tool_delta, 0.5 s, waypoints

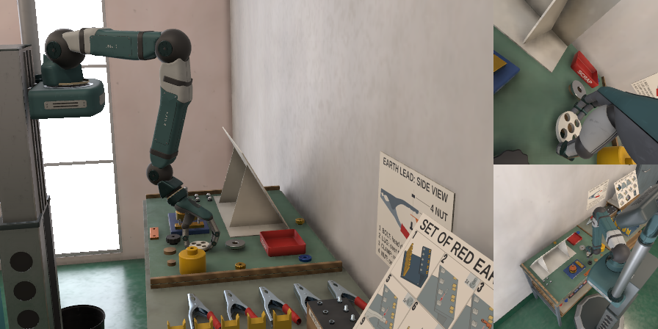R -145 652 1608, -2 99 -16, 99 0 -12, 53, tips 15 11 125, 24 79 125, 6 78 125. Base. Camera 685, 0 25 97, 100 1 0

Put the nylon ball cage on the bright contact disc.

R502500483500500499485t501516498i499490499m500492499 B500500500
